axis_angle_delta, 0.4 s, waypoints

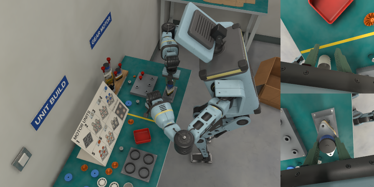R 347 -15 120, 0 0 -100, -98 20 0, 39. L 433 259 102, 0 0 -100, 75 -66 0, 40. Base. Camera 364 1060 1395, 11 -60 -79, -99 -13 -4

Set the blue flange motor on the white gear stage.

right position: 0.1 0.1 -0.4; rotation: 0.91 -0.38 0.16 0.1; gripper: 3.4
left position: 0.0 0.0 0.0
base: 0.0 0.0 0.0
